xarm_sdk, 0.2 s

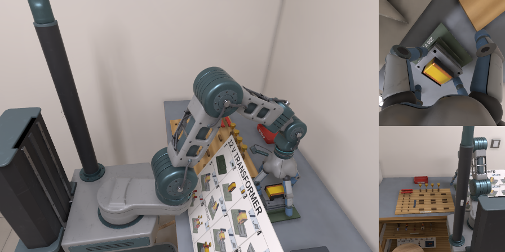R 579 5 67, 1 -8 -100, 100 5 0, 92, tips 0 -55 157, 100 0 154, 0 55 157, -100 0 155. Base. Camera 186 -508 764, 13 79 -60, 99 -15 2
arm.set_servo_cartesian([579.0, 5.1, 67.1, 179.9, 4.5, 92.8])
arm.set_gripper_position(485)
arm.move_thumb(0.0, -55.1, 157.2)
arm.move_index(99.7, 0.0, 154.3)
arm.move_middle(0.0, 55.5, 157.4)
arm.move_ring(-100.0, 0.0, 154.9)
base.move(0.0, 0.0, 0.0)

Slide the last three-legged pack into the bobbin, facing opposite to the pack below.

arm.set_servo_cartesian([578.6, 4.8, 67.1, 180.0, 4.5, 92.8])
arm.set_gripper_position(470)
arm.move_thumb(0.0, -55.5, 157.2)
arm.move_index(99.7, 0.0, 154.2)
arm.move_middle(0.0, 55.6, 157.4)
arm.move_ring(-99.9, 0.0, 155.0)
base.move(0.1, 0.0, 0.0)
